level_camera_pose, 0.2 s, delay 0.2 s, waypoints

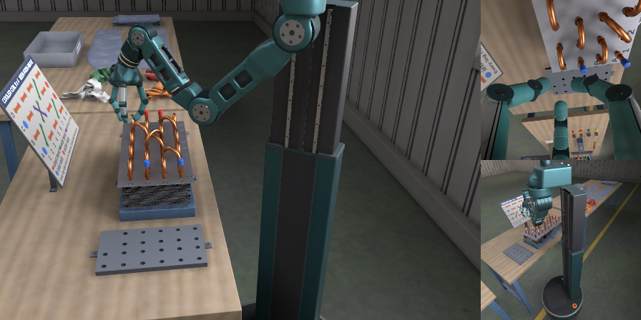R -314 569 1357, 3 97 -26, 86 -15 -49, 30, tips 0 -24 152, 20 12 152, -20 11 152. Base. Camera 869, 1 46 89, 100 -3 0
R421642589503597474586485451030t500500500i500500500m500500500 B500500500

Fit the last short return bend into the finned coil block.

R421639591503596474586484451029t500501500i499499500
